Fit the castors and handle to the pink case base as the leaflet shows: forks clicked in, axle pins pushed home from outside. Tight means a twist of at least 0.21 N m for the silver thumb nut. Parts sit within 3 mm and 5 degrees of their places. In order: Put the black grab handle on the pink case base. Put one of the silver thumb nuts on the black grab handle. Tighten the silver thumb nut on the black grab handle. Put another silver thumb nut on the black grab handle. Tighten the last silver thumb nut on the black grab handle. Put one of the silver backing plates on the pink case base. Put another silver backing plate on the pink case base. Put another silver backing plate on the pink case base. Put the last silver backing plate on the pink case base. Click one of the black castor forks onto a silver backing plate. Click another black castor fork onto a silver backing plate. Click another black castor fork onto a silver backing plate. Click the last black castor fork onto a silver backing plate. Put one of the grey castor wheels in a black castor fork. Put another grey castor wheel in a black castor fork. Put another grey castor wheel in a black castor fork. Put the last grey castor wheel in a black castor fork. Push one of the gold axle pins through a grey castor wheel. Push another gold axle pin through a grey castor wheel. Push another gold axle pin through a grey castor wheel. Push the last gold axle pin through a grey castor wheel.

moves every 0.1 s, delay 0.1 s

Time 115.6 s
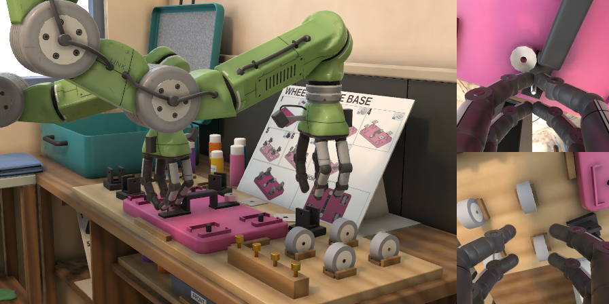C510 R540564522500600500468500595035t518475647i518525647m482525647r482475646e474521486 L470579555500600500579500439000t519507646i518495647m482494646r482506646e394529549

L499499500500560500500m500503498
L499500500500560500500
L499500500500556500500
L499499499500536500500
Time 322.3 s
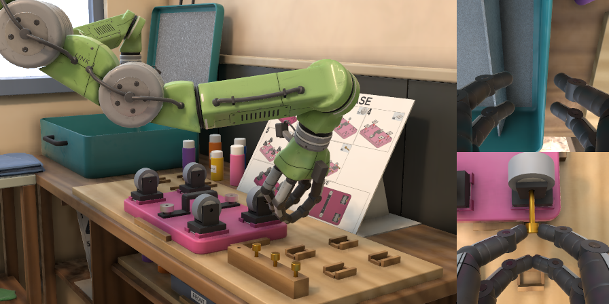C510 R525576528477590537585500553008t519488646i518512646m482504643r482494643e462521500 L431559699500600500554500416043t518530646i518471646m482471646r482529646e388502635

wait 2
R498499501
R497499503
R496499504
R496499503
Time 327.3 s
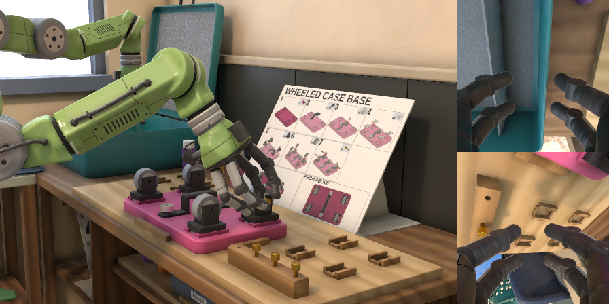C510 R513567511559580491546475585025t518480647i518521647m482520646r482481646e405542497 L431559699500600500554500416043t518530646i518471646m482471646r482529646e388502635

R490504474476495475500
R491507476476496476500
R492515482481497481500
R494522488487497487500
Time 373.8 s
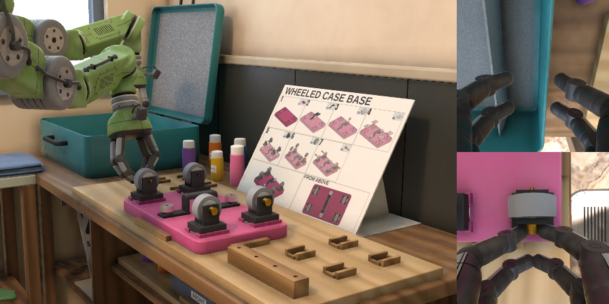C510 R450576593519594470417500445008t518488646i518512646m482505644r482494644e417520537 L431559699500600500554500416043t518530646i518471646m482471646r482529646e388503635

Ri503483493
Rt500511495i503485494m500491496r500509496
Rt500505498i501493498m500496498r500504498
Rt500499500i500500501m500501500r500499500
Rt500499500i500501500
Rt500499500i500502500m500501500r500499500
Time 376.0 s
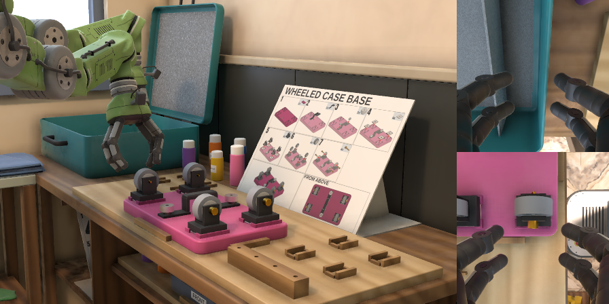C510 R449565594519594471417500445061t518462647i518538647m482537646r482462646e417516538 L431559699500600500554500416043t518530646i518471646m482471646r482529646e388503635

R491455514
R493469510
R496484504
hold
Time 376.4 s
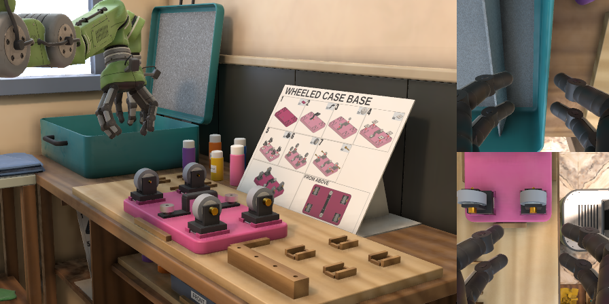C510 R446549600520594471417500445061t518462647i518538647m482537646r482462646e416502543 L431559699500600500554500416043t518530646i518471646m482471646r482529646e388503635

hold
hold
hold
hold
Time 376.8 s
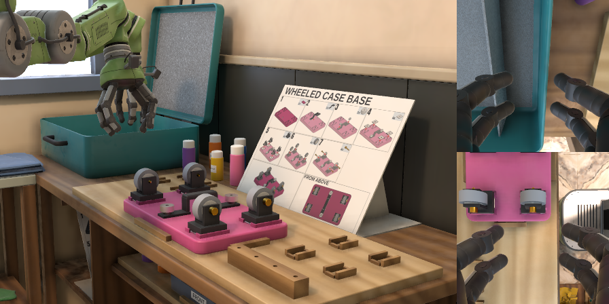C510 R446549600519594470417500445061t518462647i518538647m482537646r482462646e416500544 L431559699500600500554500416043t518530646i518471646m482471646r482529646e388503635

hold
hold
hold
hold
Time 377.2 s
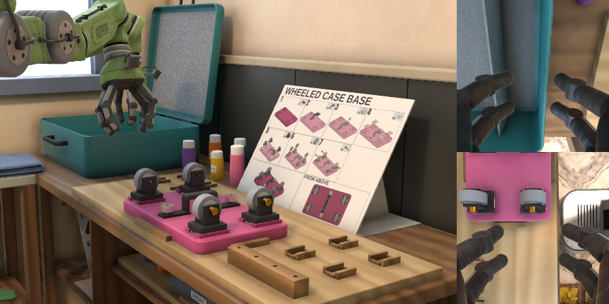C510 R445549600519593470417500445061t518462647i518538647m482537646r482462646e416500544 L431559699500600500554500416043t518530646i518471646m482471646r482529646e388503635

hold
hold
hold
hold
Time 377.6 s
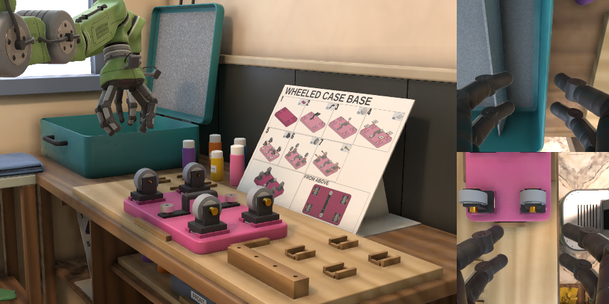C510 R445549600519593470417500445061t518462647i518538647m482537646r482462646e416500544 L431559699500600500554500416043t518530646i518471646m482471646r482529646e388503635

done
